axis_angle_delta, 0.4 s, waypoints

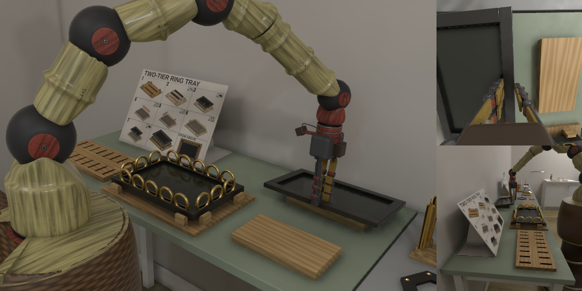R 647 -276 63, -6 0 -100, -100 -6 6, 26. Base. Camera -325 -807 635, 68 63 -37, 69 -73 2

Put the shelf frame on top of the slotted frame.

position: -2.3 0.9 15.1; rotation: -0.08 1.00 -0.01 21.3; gripper: 0.0
base: 0.0 0.0 0.0
